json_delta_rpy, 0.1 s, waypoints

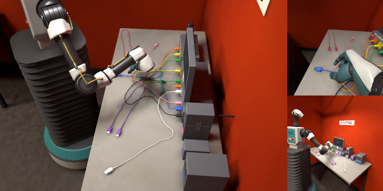R 345 -257 68, -42 38 -83, 67 74 -1, 15, tips 15 26 124, 15 68 125, 6 44 74, -10 40 66, -21 39 60. Base. Camera -106 -1321 1089, 31 61 -73, 89 -45 0

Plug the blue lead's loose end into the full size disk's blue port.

{"arm": {"position": {"x": -19.8, "y": 15.8, "z": -5.0}, "rotation": {"roll": 0.2, "pitch": 0.0, "yaw": 11.1}, "thumb": {"thumb_x": 0.2, "thumb_y": 0.1, "thumb_z": 0.0}, "index": {"index_x": 0.0, "index_y": -0.1, "index_z": -0.3}, "middle": {"middle_x": -0.1, "middle_y": 0.2, "middle_z": -0.1}, "ring": {"ring_x": 0.0, "ring_y": 0.1, "ring_z": 0.0}, "little": {"little_x": 0.3, "little_y": 0.5, "little_z": -0.3}}, "base": {"forward": 0.0, "left": -0.1, "turn_left": 0.0}}
